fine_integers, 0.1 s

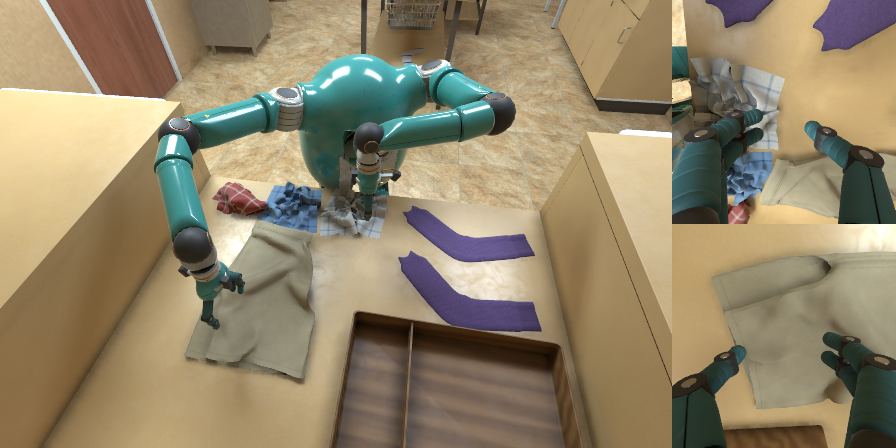R 521 -488 105, 4 -1 -100, -85 52 -4, 85, tips 0 -52 146, 12 50 147, -12 50 147. L 345 -71 146, 1 0 -100, 96 -28 1, 46, tips 0 32 145, 12 -31 146, -12 -31 146. Base. Camera 981 -287 878, -63 12 -77, 24 97 -5
52130,-48777,10482,-15242,27132,-487,8462,0,-5162,14598,1152,5018,14672,-1151,5002,14653,34457,-7130,14575,25093,18766,77,4560,0,3187,14548,1152,-3092,14621,-1151,-3074,14640,0,0,0

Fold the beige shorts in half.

50403,-52536,10582,-15193,27090,-525,8502,0,-5183,14596,1151,5086,14669,-1152,5079,14578,34479,-7106,14599,25096,18766,88,4513,0,3196,14544,1152,-3143,14637,-1152,-3039,14634,-2,-12,-4
